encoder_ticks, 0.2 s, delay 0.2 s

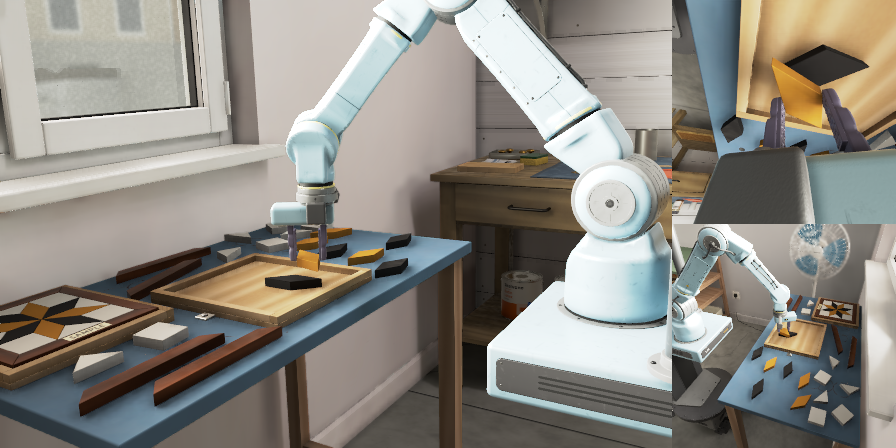R joints 2 34 21 111 -30 44 -102, 521 116 846, 1 1 -100, 85 52 1, 38. Torso joints 441. Camera -136 1040 1146, 54 -81 -22, -83 -55 -4
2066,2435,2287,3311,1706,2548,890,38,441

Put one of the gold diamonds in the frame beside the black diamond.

1996,2485,2299,3235,1671,2586,822,34,442
